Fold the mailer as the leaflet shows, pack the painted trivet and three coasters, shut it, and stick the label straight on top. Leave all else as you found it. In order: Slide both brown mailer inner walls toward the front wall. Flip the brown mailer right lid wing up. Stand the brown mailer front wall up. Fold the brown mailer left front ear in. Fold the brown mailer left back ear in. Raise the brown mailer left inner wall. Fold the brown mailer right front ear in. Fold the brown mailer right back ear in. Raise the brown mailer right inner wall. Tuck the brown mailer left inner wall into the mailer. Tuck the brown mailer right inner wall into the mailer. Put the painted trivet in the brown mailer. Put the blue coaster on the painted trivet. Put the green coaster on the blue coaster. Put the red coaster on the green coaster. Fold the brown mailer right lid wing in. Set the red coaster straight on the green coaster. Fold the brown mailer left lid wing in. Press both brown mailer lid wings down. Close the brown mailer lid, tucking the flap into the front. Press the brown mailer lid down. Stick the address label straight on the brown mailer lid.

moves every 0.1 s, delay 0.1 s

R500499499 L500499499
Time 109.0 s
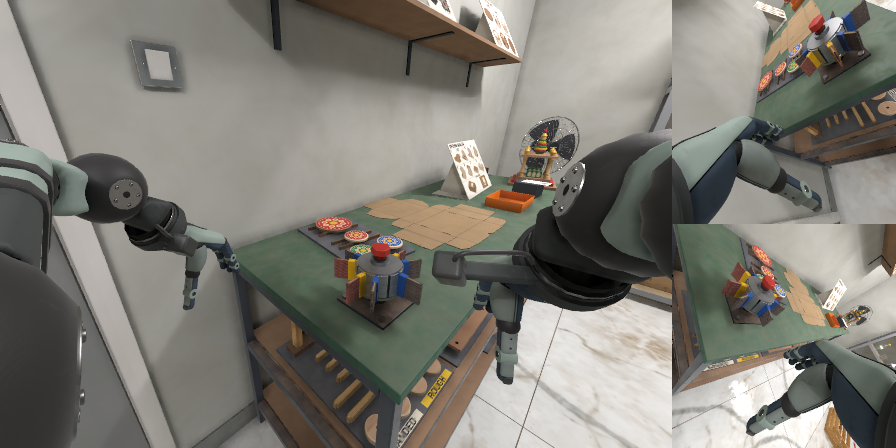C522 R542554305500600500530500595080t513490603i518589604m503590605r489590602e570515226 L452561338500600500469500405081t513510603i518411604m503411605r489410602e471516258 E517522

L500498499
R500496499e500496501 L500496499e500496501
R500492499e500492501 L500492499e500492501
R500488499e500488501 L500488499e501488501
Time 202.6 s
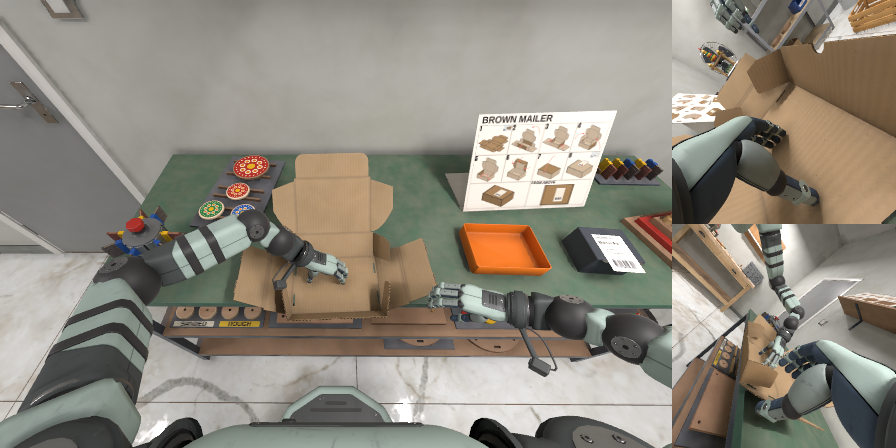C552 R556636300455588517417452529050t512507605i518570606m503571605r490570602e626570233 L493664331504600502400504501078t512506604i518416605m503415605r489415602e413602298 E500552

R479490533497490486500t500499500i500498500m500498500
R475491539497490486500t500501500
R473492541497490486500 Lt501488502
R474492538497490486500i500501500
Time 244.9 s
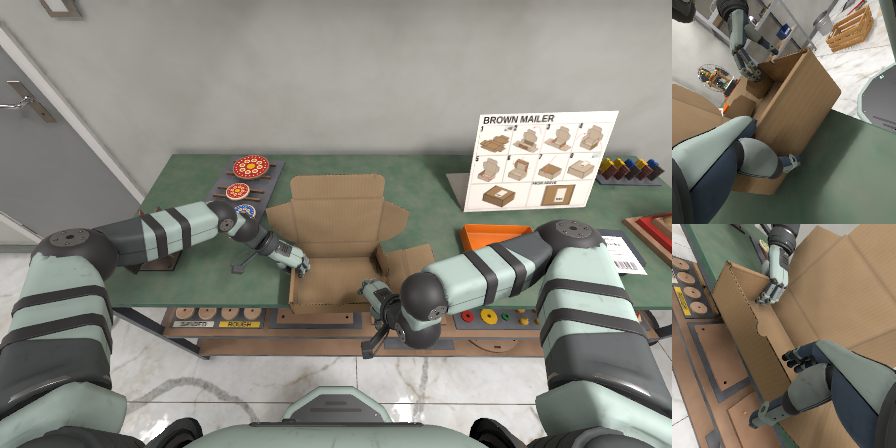C552 R519652306497600503465496593076t512495605i518585606m504584605r490584602e585584301 L472663335508600499402508517007t515467604i516446606m503448604r489451602e406584297 E500552

R496473511500499500500e500458500 L500460498500491504500t499512500i500493500m500491501r500491500
R500476510502492501500e528477484 L501453496500489506500t498518500i501491500m500488501r500489500
R506479510505484503500e559501465 L503455495500489506500i502491500m500488501r501491500
R513481509506479504500e570517451 L518470493500493503500t499509500i502495500r500493500
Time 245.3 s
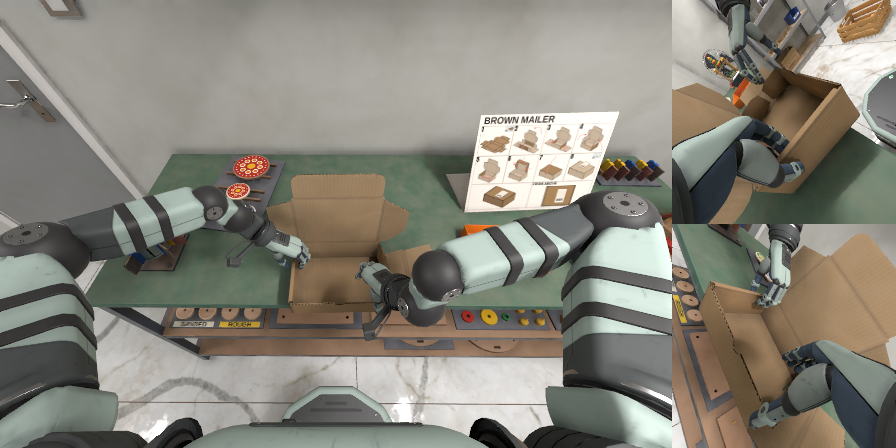C552 R519642312496600504457494590077t512495605i518585606m504584605r490584602e588568300 L472648334502600499400502505028t514479605i516438606m503438605r489441603e402577295 E500552

R518481507507478504500 L535488491500497500500i501499500m500497500
R516484509507478504500 L545501490500500498500m500501500
R512486512507479505500 L547504491i500502500
R515493514502492509500 L536511493m500503500
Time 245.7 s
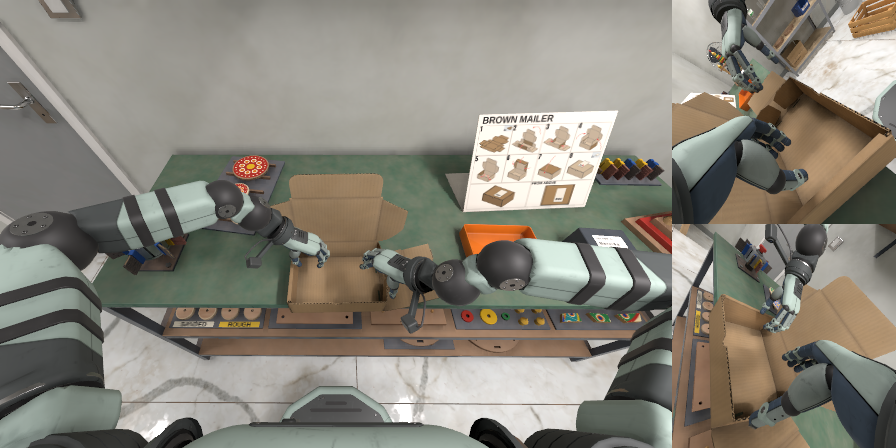C552 R523634316488599511432483571077t512495605i518585606m504584605r490584602e611574279 L486643330502600499400502500038t513485604i517436606m503434605r489436603e404574298 E500552

R522500514495509513500 L521520497500500499500e517516509
R527504515490519516500 L511530498m500502500e511522504
R530504516488521517500 L507537499e512524504
R529504517488521516500 L505539498e512523503
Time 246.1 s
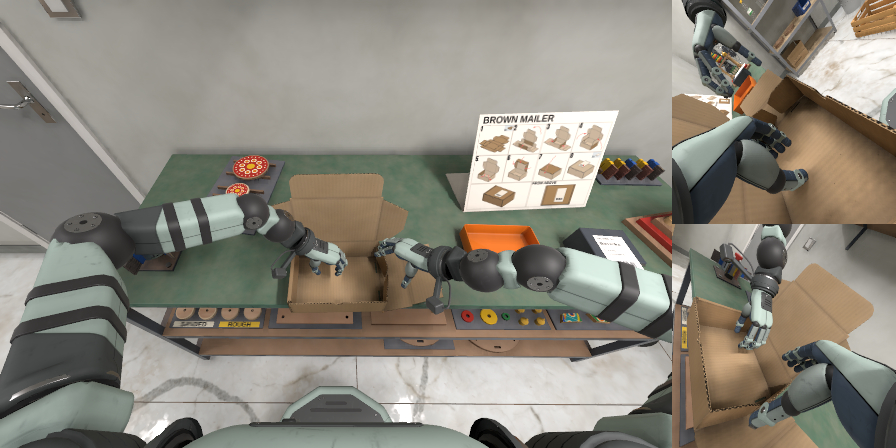C552 R533634323469595507446476581077t512495605i518585606m504584605r490584602e620577265 L495653329502600499400502500036t513485604i517437606m503436605r489436603e412580302 E500552

R525503515489520515500 L504536499e510521501
R515501509493514511500 L502523499
R506500503497506505500 L500509499
Lt498498500
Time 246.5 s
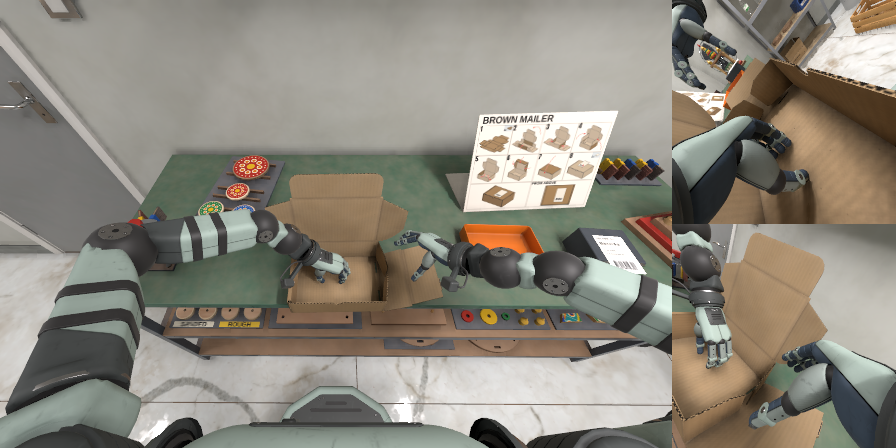C552 R542634328453588505471480593077t512495605i518585606m504584605r490584602e622578258 L497664330503600500400503500037t514486604i517437606m503437605r489436603e416587303 E500552

hold
R499500501500500499500 Lt498497500
L497510498i501500499
L498511498500500501500t498496500
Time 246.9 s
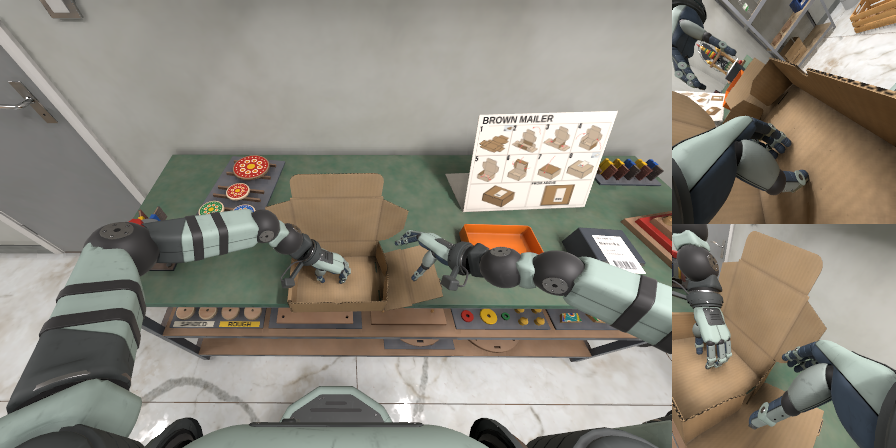C552 R542635329453588504471480594077t512495605i518585606m504584605r490584602e623578258 L498664330502600500400502500037t514487604i517437606m503437605r489436603e417587304 E500552

L498512498500500502500t498498500
L498512498499500502500t499495500i500502500m500501500
L498513498499500502500t499489499i500505500m500502500
L497513498499500502500t500483498i499507500m500503500
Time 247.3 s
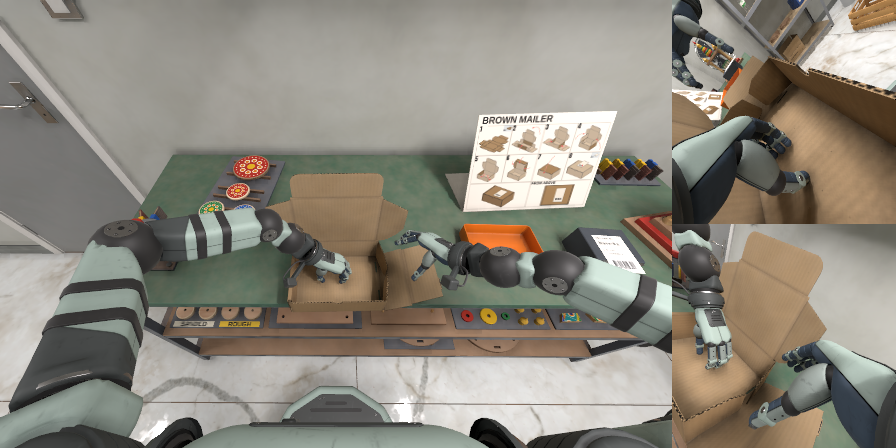C552 R542635329453588504471480594077t512495605i518585606m504584605r490584602e622578258 L498664331500600500400500500037t514488604i518439604m503438604r489436603e418587305 E500552

hold
R499500500 L495513498500500502500t500486498i499504500
L495513498500500502500t500493499i500501500m500499501
Lt500501500i500499501m500497501
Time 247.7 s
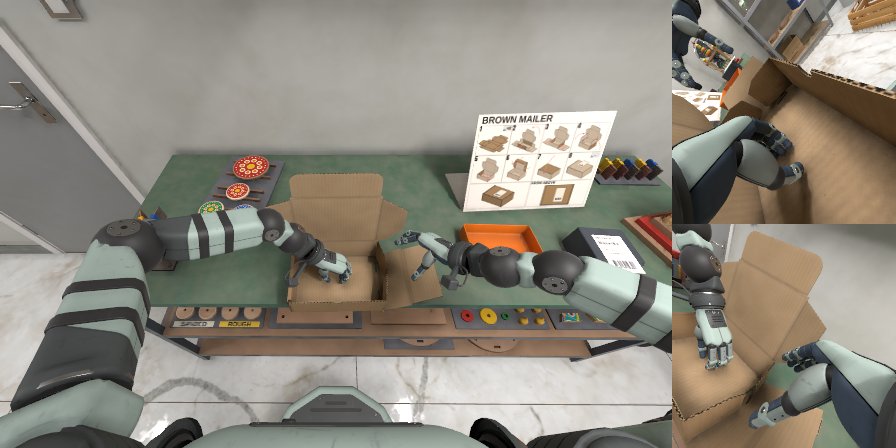C552 R542635329453588504471480594077t512495605i518585606m504584605r490584602e622578258 L499664331500600500400500501020t514475603i518442604m503442604r489436603e419587305 E500552

R498499501500501500500 Lt499505501i500497501
R496499514498505501500 L493513498t499506501i500496501m500496501
R494499530495509502500 L493514498t499507501
R492499536493512503500 Lt499508502
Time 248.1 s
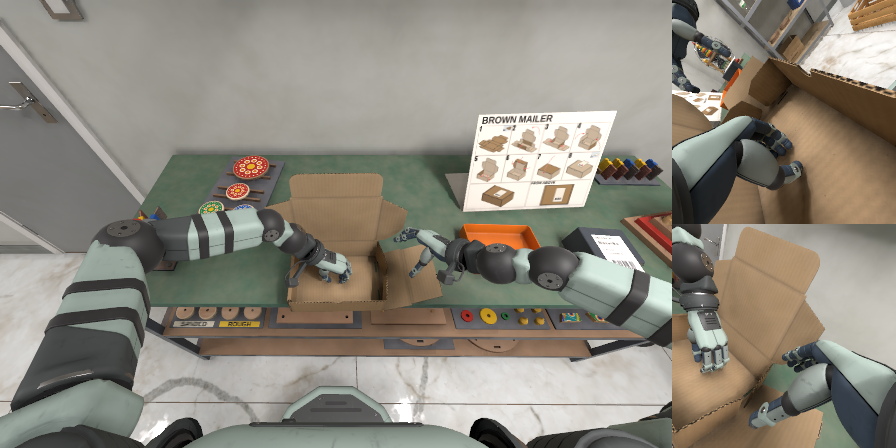C552 R541635333453588505476482595077t512495605i518585606m504584605r490584602e622578261 L499664331500600500400500500020t514474603i518442604m503442604r489436603e419587305 E500552

R492498531493513503500 L493515498i500496502m500496502
R500495511498505501500
R509490488503494498500 L493515498t499509502
R516489470506488497500 Li500495502
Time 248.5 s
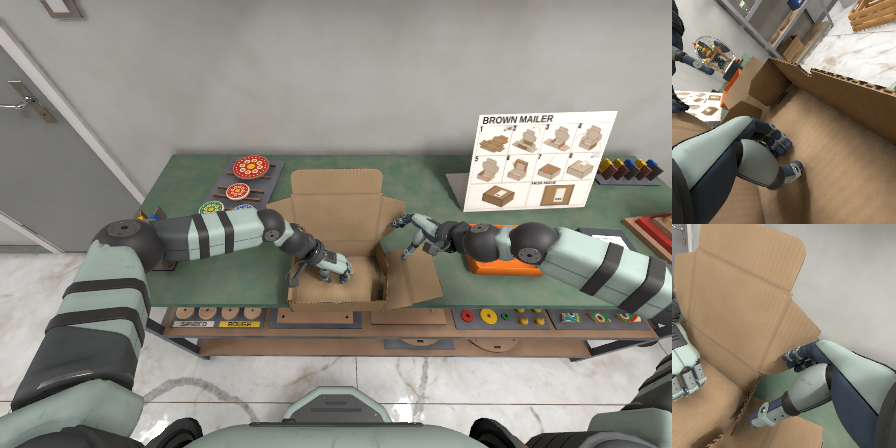C552 R540633341451587505486487598077t512495605i518585606m504583606r490585602e618577270 L499664330501600500400501501020t514474603i518442604m504442604r489436603e420587305 E500552

R519489462507486497500
R518493465509484497500
R515499472512482496500
R513504480512480496500
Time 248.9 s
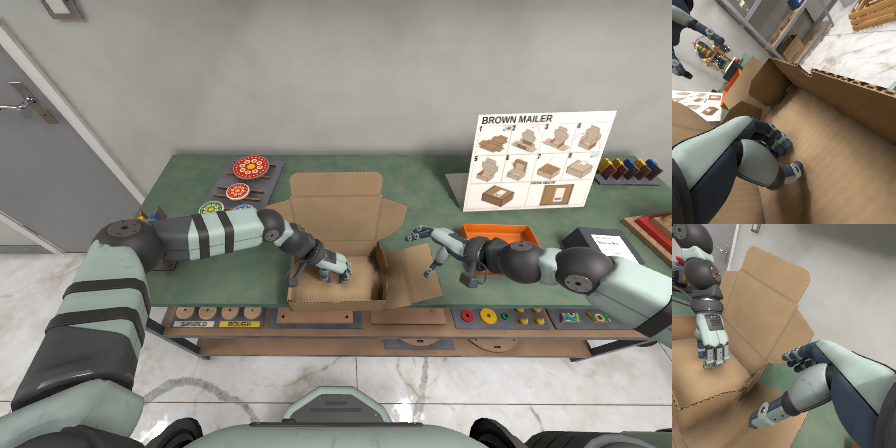C552 R548629327454589506465476591077t512495605i518585606m504584605r490585602e624576253 L499664331500600500400500500020t514475603i518443604m504442604r489436603e419587305 E500552

R511505484512479497500
R510504488513479497500
R510504489513480496500 Lm500495501
R510504490512480496500
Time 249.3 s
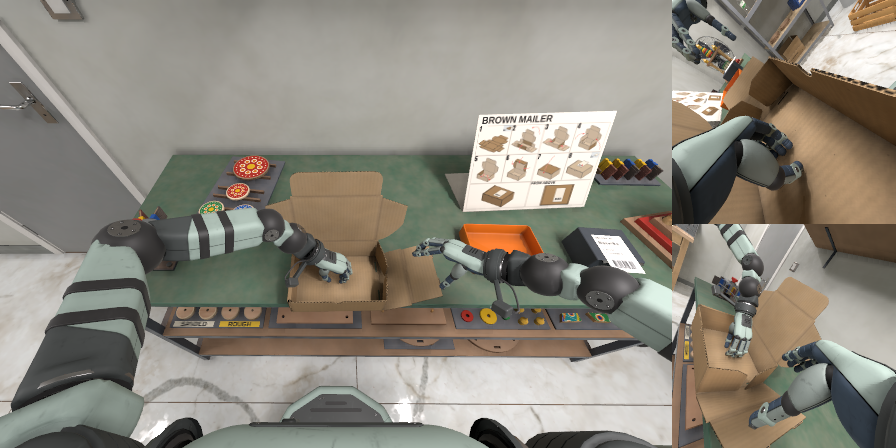C552 R553631320457590510439463570077t512495605i518585606m504584605r490584602e625577243 L499664331500600500400500501020t514475603i518443604m504442604r489436603e419587305 E500552

R509503489512480496500
R510502486513480496500
R511503482513480497500
R510510473511489503500
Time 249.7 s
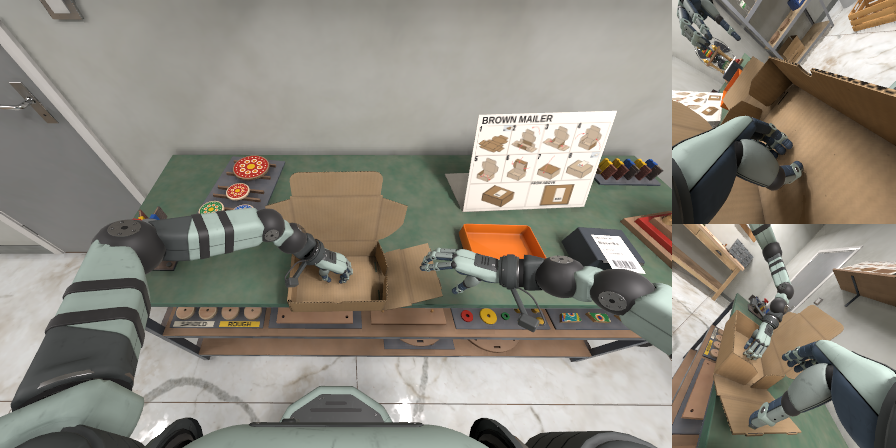C552 R558632314459590514420456541077t512495605i518585606m504584605r490584602e626577240 L499664331500600500400500501021t514475603i518443604m504440604r489436603e419587305 E500552

R509519462509501511500e500496462
R507528460507508517500
R506536465507510518500
R504539478506508515500
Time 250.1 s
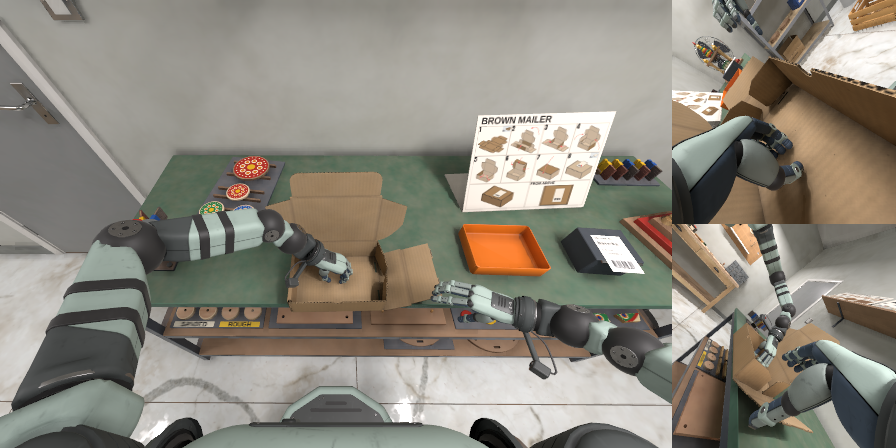C552 R561642300445579527429439534077t512495605i518585606m504584605r490585602e625576229 L499664331500600500400500500022t514475603i518443604m504439604r489436603e419587306 E500552

R503538490506506511500
R503536498505504509500e497525552
R503534499505504509500e490539552
R502532500505504509500e484550541
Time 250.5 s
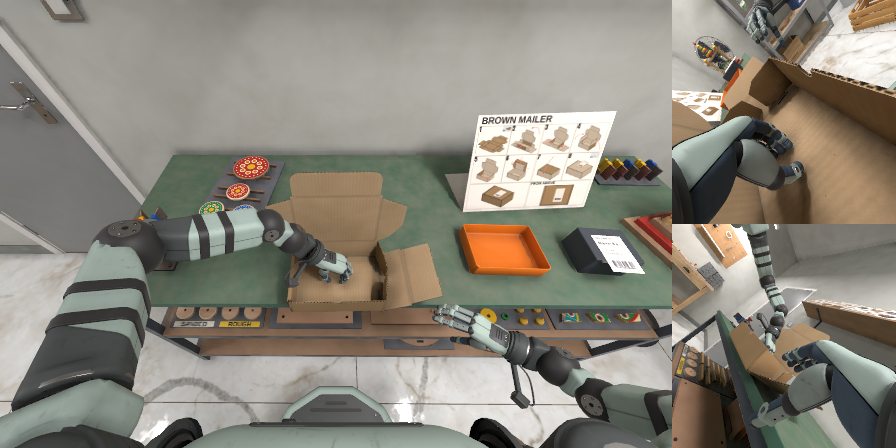C552 R563658294435567537442426533077t512495605i518585606m504584605r490585602e625583241 L499664331500600500400500501022t514476603i518443604m504439604r489436603e419587305 E500552

R501531502506504510500e478560525
R501527507506503509500e477557508
R501519516e483539499
R501511526e490521498
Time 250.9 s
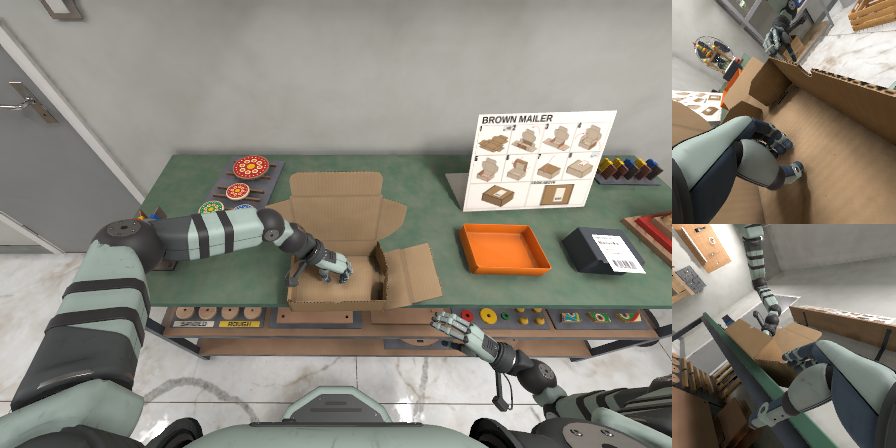C552 R563669296429555543453416529077t512495605i518585606m504584605r490585602e617606253 L499664331500600500400500501022t514476603i518443604m504439604r489436603e419587305 E500552

R498506532500501500500e493513501
R494500529498502504500e494509500
R488489518492505512500e499504494
R483479506486508519500
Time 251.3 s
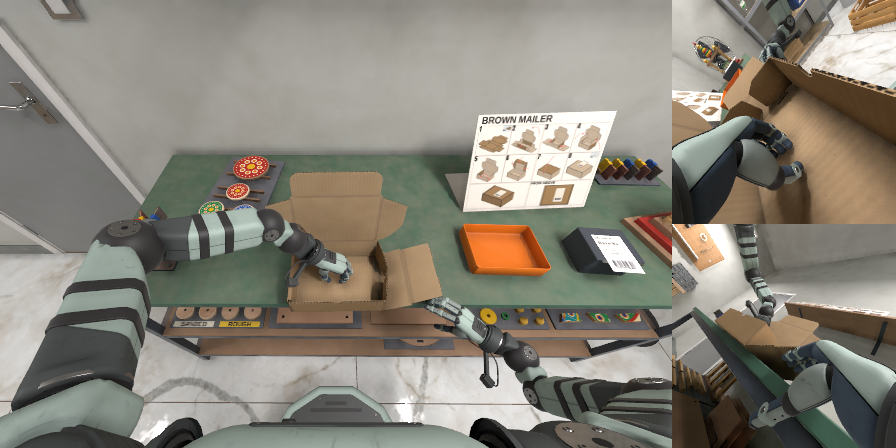C552 R562671307427552544458415532077t512495605i518585606m504584605r490585602e613613253 L499664331500600500400500501022t514476603i518443604m504439604r489436603e419587305 E500552

R481470499484509522500
R481468498485508523500
R481474499488503522500e500503493
R481481500492499523500i500500499e493514491
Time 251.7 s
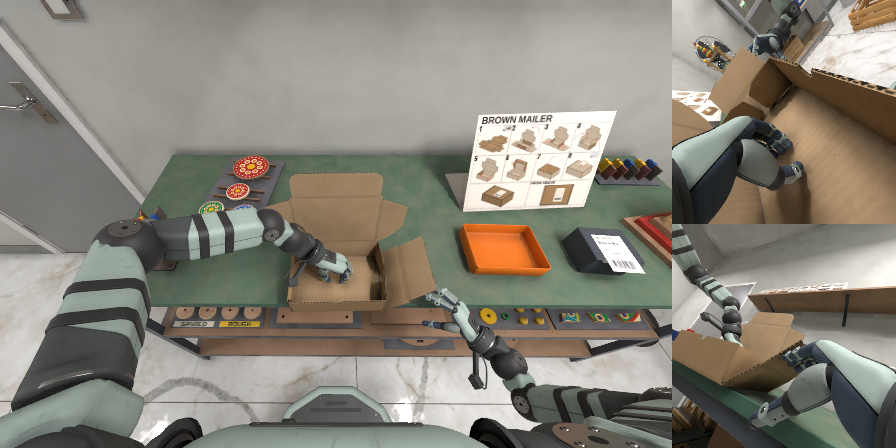C552 R554659307417536543491416554077t512495605i517584606m504584605r490585602e615611250 L499664331500600500400500501022t514476603i518443604m504439604r489436603e419587305 E500552

R481486500493498523500e489521489
R481489499493498523500e486523487
R480490498493498523500e484524488
R478493497495499521500e480526488
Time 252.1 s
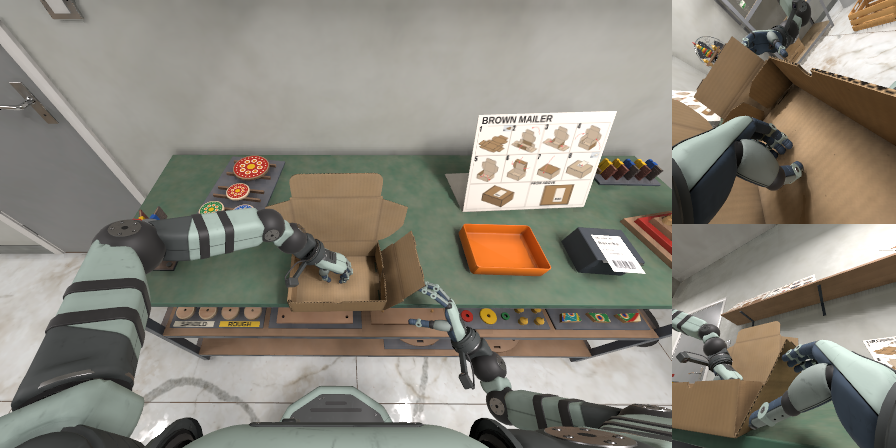C552 R546652307408511538517424563076t512495605i517583605m504584605r490585602e611618245 L499664331500600500400500501022t514476603i518443604m504439604r489436603e419587305 E500552

R475496497500500517500i501501500e474530488
R474499497505502514500i501501500e468533489
R474500497507503514500
R476498502506500508500
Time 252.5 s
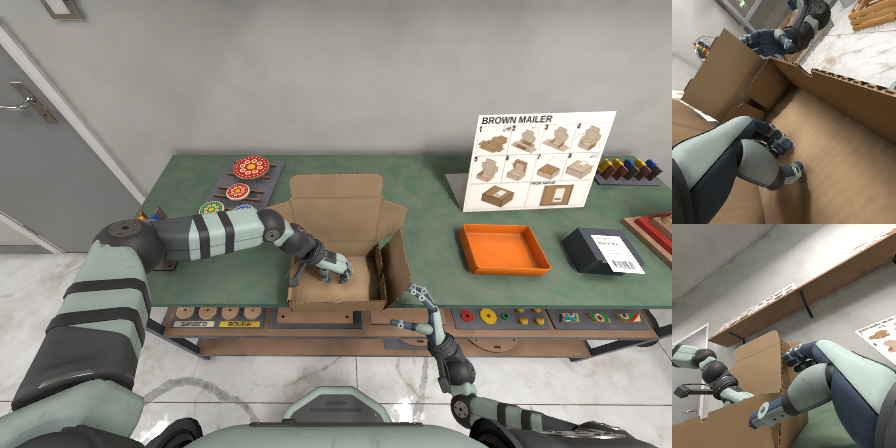C552 R536650305409486538536430561078t512495605i518586605m504584605r490585602e601630240 L499664331500600500400500501022t514476603i518443604m504439604r489436603e419587305 E500552

R481493510505494493500
R486489517504489480500i500498501
R490488520503487475500
R490490519501489474500
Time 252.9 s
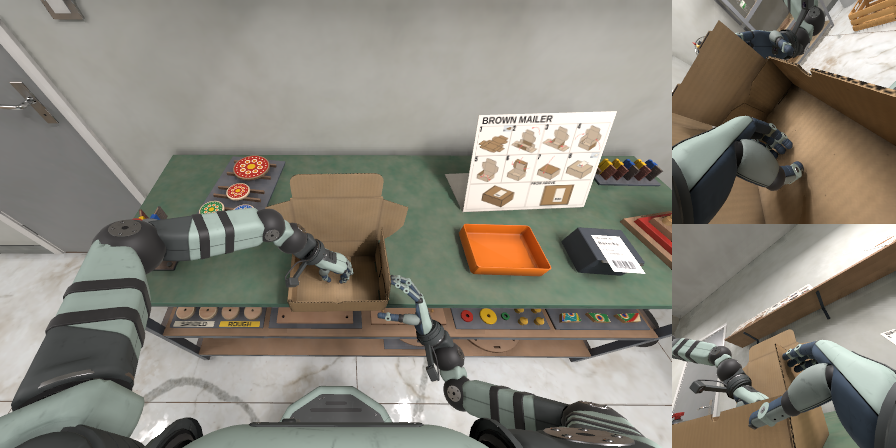C552 R528646309404496528520422559077t512495605i518585605m504584605r490585602e600630247 L499664331500600500400500501022t514476603i518442604m504439604r489436603e419587305 E500552

R490494514496494473500
R490497508492499473500
R490500504490501474500m499499500
R490503503490501473500
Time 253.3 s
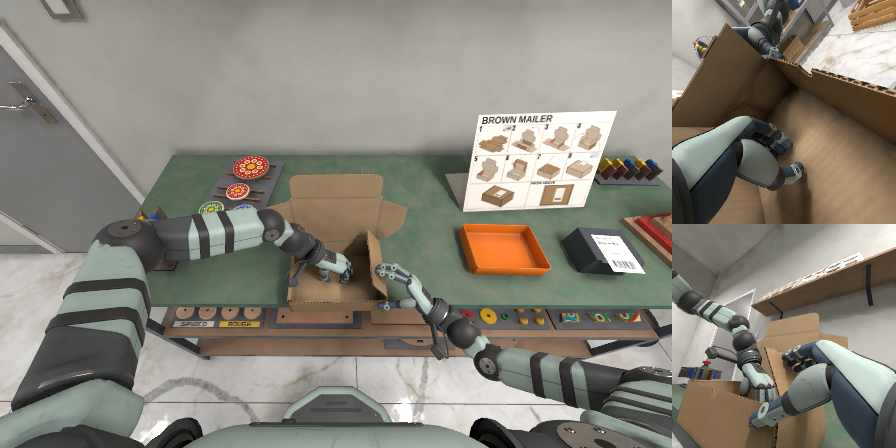C552 R525645314408533521488425565077t512495605i518584606m504585605r490585602e613611256 L499664331500600500400500501023t514476603i518443604m504439604r489436603e419587305 E500552

R490505504489502472500e512474499
R490506504488503472500
R491505503488503472500
R495502502490500473500m499498501
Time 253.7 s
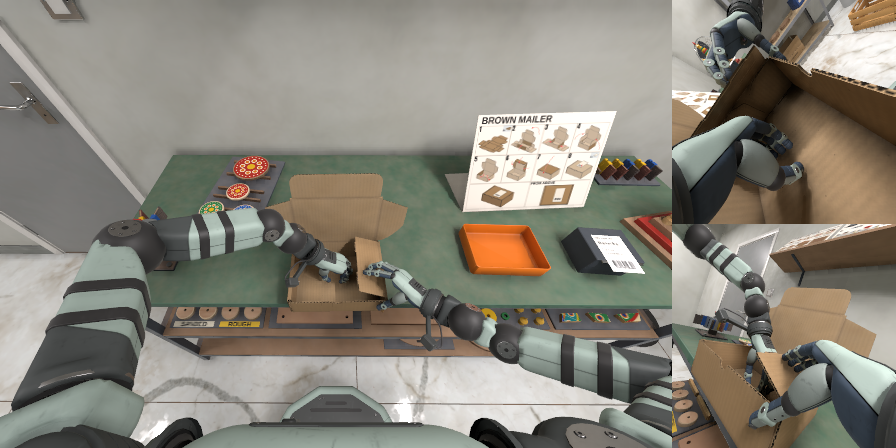C552 R522648316429569516465447577077t512495605i518584606m504585605r490585602e618600257 L499664331500600500400500501023t514476603i518443604m504439604r489436603e419587305 E500552

R503499499493491478500
R508498499497483484500
R509501502504479489500
R507504505507481494500m500496500
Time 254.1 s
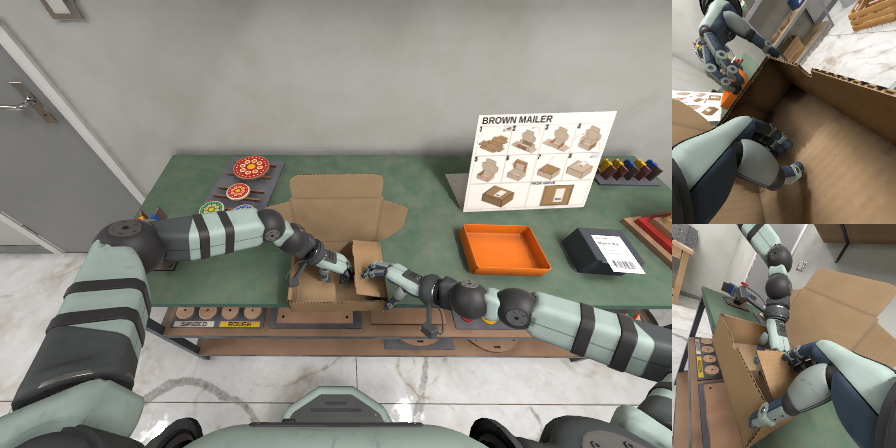C552 R525648315450587502441464572078t512495605i518584606m503586605r490585602e620592261 L499664331500600500400500501023t514476603i518443604m504439604r489436603e419587305 E500552

R503504504504489497500
Rm500495500
hold
hold
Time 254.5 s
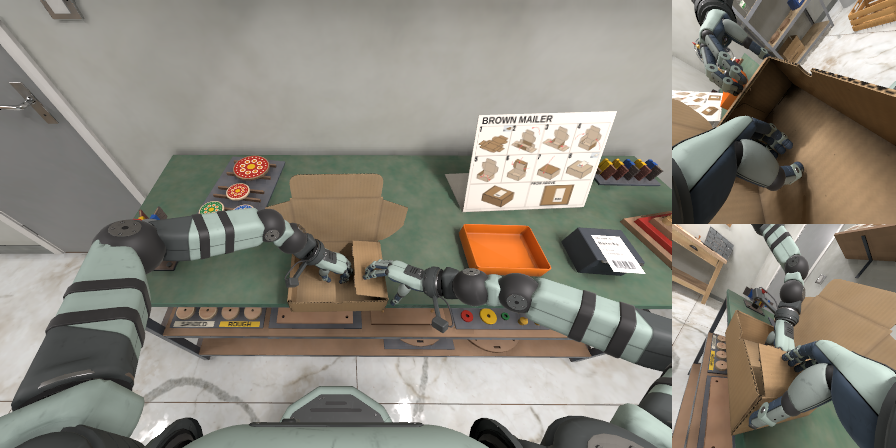C552 R526648317454589501430463561077t512495605i518584606m503586605r490585602e619591263 L499664331500600500400500501023t514476603i518443604m504439604r489436603e419587305 E500552

R500503505505491498500m500495501
R502505511510481497500
R504506517511476499500
R504506521511475502500
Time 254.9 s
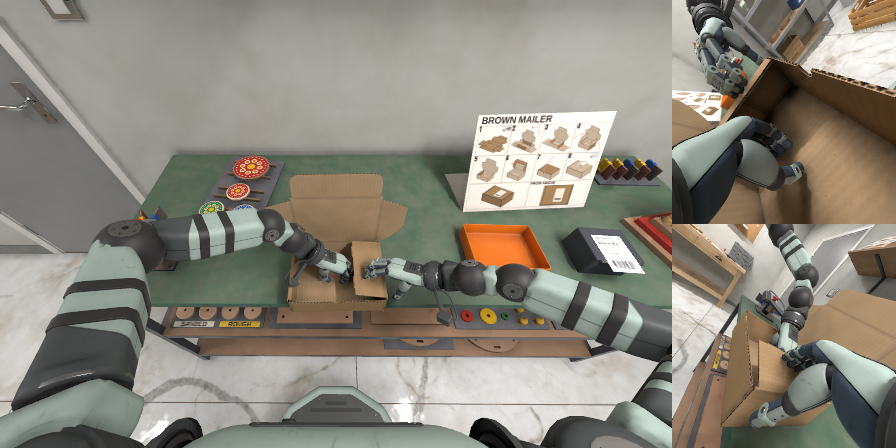C552 R527649320456590502420459544076t512495605i518584606m504582605r490585602e618591266 L499664331500600500400500501023t514476603i518443604m504439604r489436603e419587305 E500552

R503506523511475504500m499499500e483508527
R501505522510477504500
R499504514506485503500m498500500
Rm499500500
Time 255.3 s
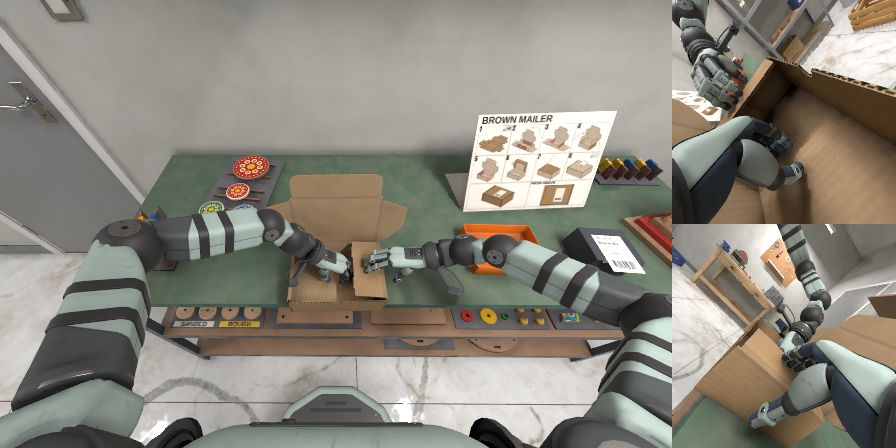C552 R529651328451587500413451507076t512495605i518584606m504582605r490585602e612593276 L499664331500600500400500501023t514476603i518443604m504439604r489436603e419587305 E500552

R499501500m499501500
hold
hold
R498501502500500501500t500499500m500499501
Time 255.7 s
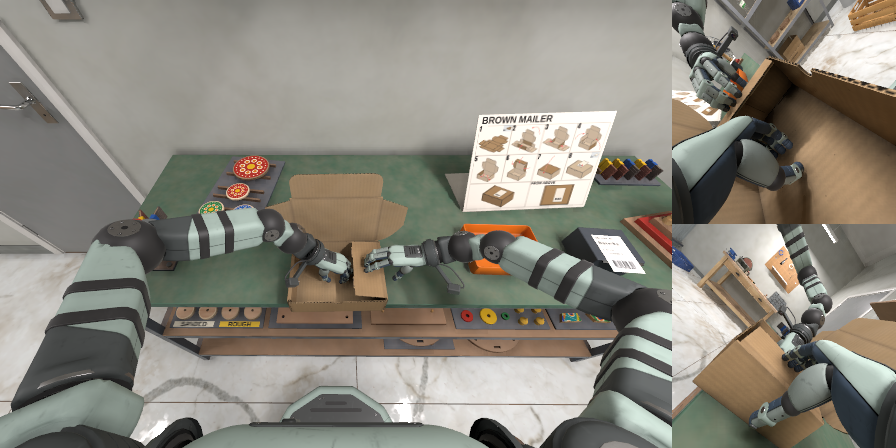C552 R529651328450587499413450505076t512495605i518584606m503583605r490585602e610593278 L499664331500600500400500501023t514476603i518443604m504439604r489436603e419587305 E500552

R496504506501499507500t500503500i500497500m501496500r500496500
R493507510502498515500t500506500i500493500m501492500r500493500
R492509512502497519500t500510500i500491500m500489500r500490500
R492510512501497517500t500510499i500490499m500488500r500489500
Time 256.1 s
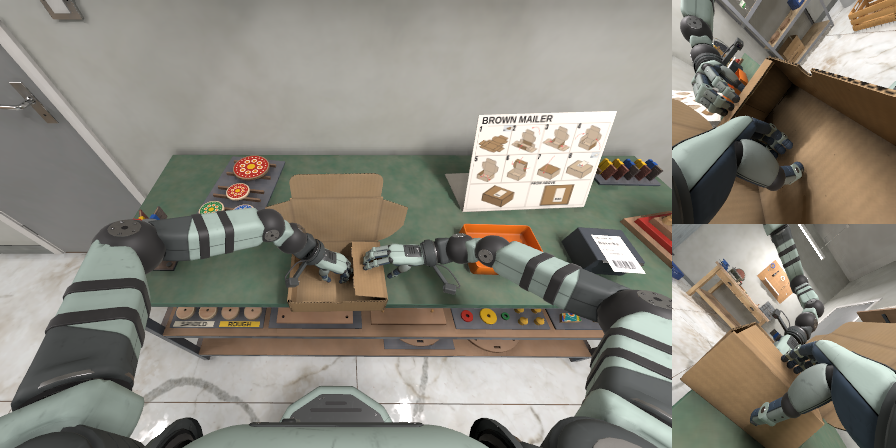C552 R527652331438578500422438502068t513499605i518579606m504580605r490580602e608596279 L499664331500600500400500501023t514476603i518443604m504439604r489436603e419587305 E500552

R493508511501498505500t500510500i500503500m500502500r500489500
R494506510501498493500t499500500i500501500m499500500r500496500
R494505508501498487500t498507501i499498501m500499500
R494506507500498485500t498506500i499494500r499499500
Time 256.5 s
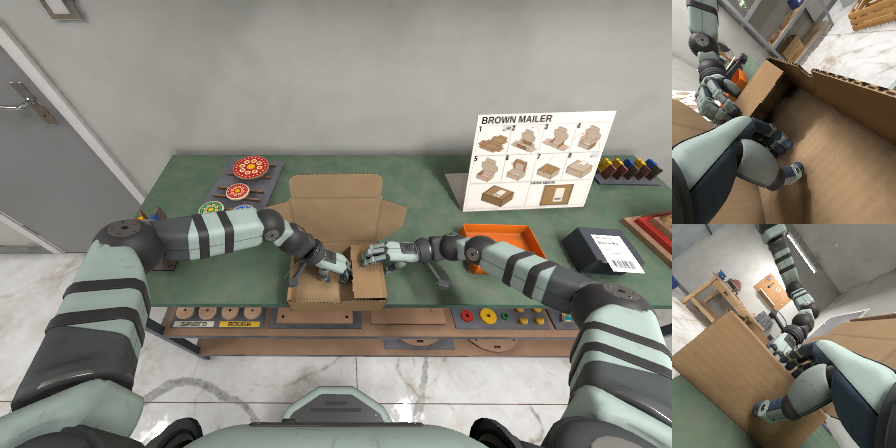C552 R525655335435576498424435498062t514503605i518578606m503577605r490571602e603600284 L499664331500600500400500500023t514476603i518443604m504439604r489436603e419587305 E500552

R495506504500498484500r499499500
R496505502501498485500r500498500
R497505501501498486500t498506500i500497500m500497500r500498500
R498506501501497486500t498506500i500496500m500496500
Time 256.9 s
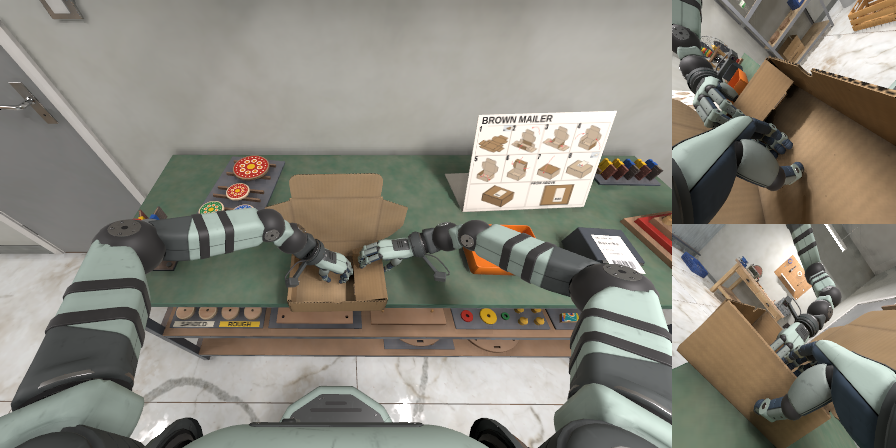C552 R525657336453588497412453495054t514506605i517573606m504574605r490571602e601594288 L499664331500600500400500501023t514476603i518443604m504439604r489436603e419587305 E500552

R499506501501497486500r500498500
R499505500501498487500t499505500i500495500m500496500r500497500e493492508
R499505500501498487500t499505500i500495500m500496500r500499500
R499506500501498486500t499505500i500495500m499496500r500499500
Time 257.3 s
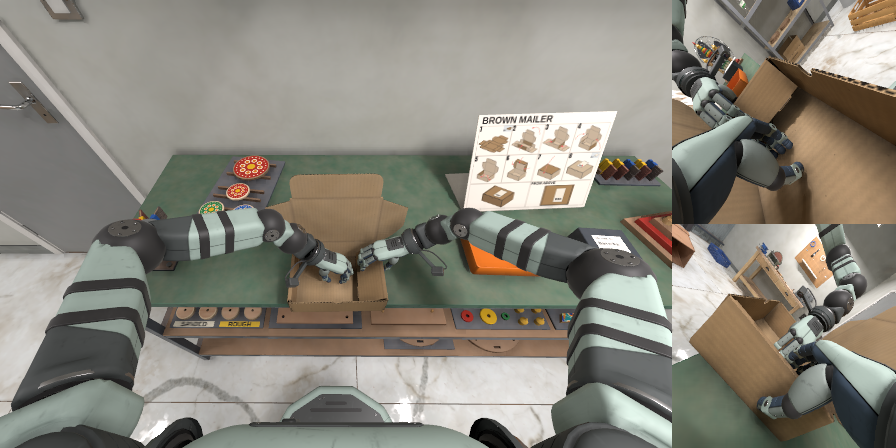C552 R525659336470595497405470492047t513510605i517570606m504570605r490568602e598589292 L499664331500600500400500501023t514476603i518443604m504439604r489436603e419587305 E500552

R500505500502498487500t499505499i500495499m499496499r500499500
R500504500501498488500t500505499i500494499m500496499
R500503500501497492500t500505499m500496499
R500502500i501495500m500496500r500499500
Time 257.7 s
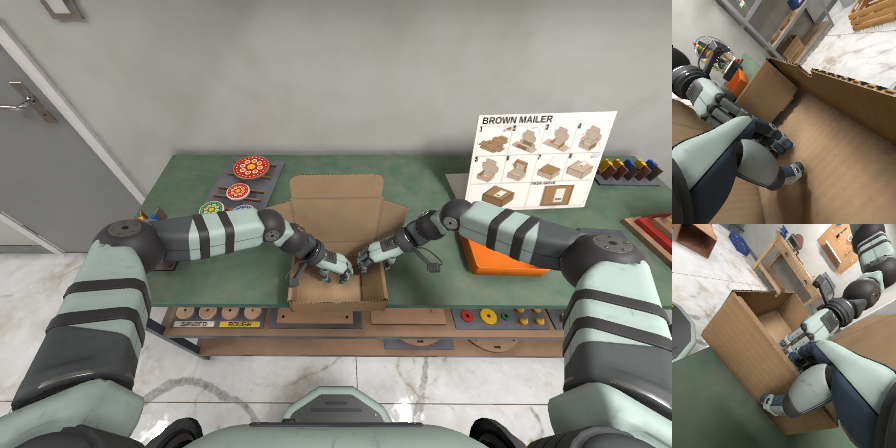C552 R526660336487599499402487488038t513515604i517566605m503566604r490567602e595585296 L499664331500600500400500501023t514476603i518443604m504439604r489436603e419587305 E500552

R500502500500499499500t500505499i501495500
R500501500t500506499i500494500m500497500r500499500
Rt500508499i500494500m500497500r500499500
Rt500509499i500493499m500496500r500498500
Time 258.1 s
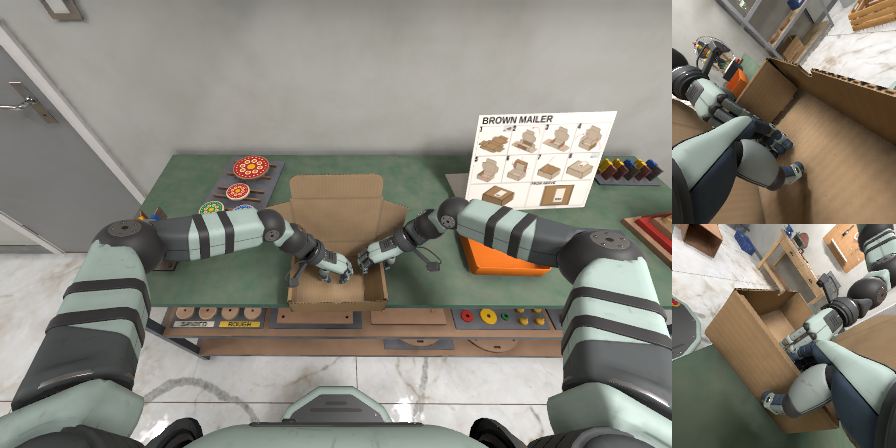C552 R526660336489599499402489487033t513517604i518563605m503563605r490567602e594584296 L499664331500600500400500501023t514476603i518443604m504439604r489436603e419587305 E500552

Rt500510499i500493499
Rt501512498i500492499m500496500r500498500
Rt501513498i500492499r500498500
R499501500500500496500t501515496i500492498m500496499r500498500
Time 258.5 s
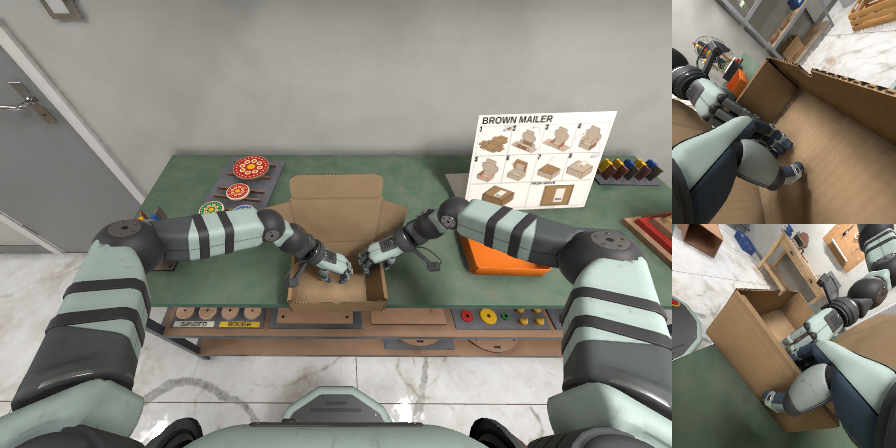C552 R526661336489599499401489487028t513519604i518560605m503559605r490565602e594584296 L499664331500600500400500501023t514476603i518443604m504439604r489436603e419587305 E500552

R499501500501499491500t501516496i500492498m500496499r500498500
R499501500502499489500t502516496i500491498m501495499r500497500
R499500500502500490500t502516496i500491498
R500500499501500493500t502517495i499490498m500496499r500497499
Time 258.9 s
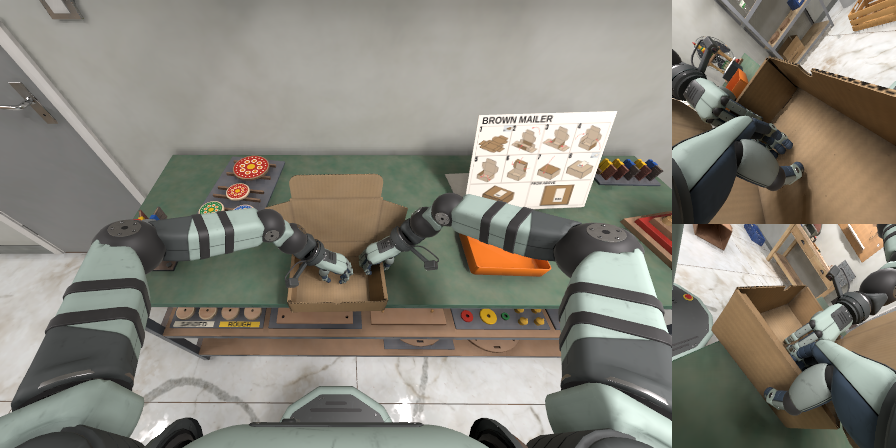C552 R527661336501600500401501486021t513523604i518558605m503557604r490562602e592581298 L499664331500600500400500501023t514476603i518443604m504439604r489436603e419587305 E500552

R501501500500500496500t502518494i499488497m500494498r500497499
R502501500t502520494i499487497
R503500500t503521493m500493498r500498500
R504500500500500503500
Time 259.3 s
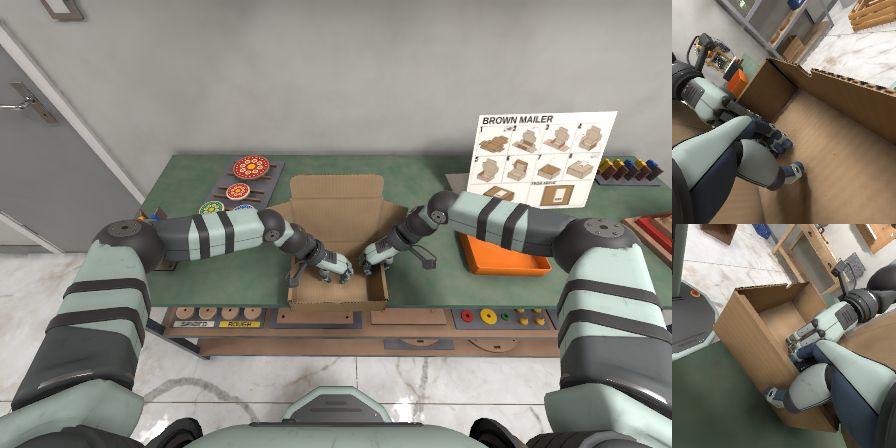C552 R528661336505600501401505487020t513524604i517557605m503556604r490559601e591580299 L499664331501600500400501501023t514476603i518443604m504439604r489436603e420587305 E500552

R504500500499500508500t503521492i500486496m500492498r500498500
R504500501498500511500t503522491i500484495r500498500
R504500501498500512500
R504499500498501513500t503522491i499483494m501491496r500498500
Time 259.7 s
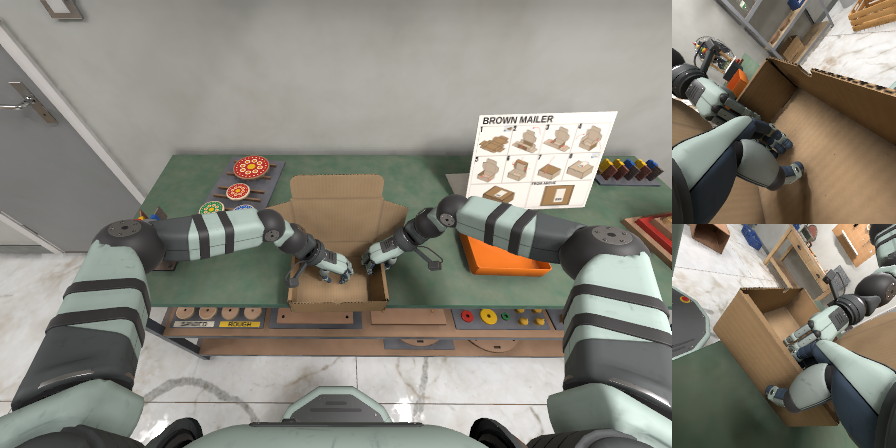C552 R528661336493600499401493486018t513526603i518558605m503557605r490557601e593582297 L499664331501600500400501501023t514476603i518442604m504439604r489436603e420587305 E500552

R503499500498501513500t503522491i499482494m501490496r500498500
R503499500498500513500t504524490i499479493m501487495r500497500
R503498501498500512500e505514493
R501498500500500504500t505525489i500479492m501488495r500497499
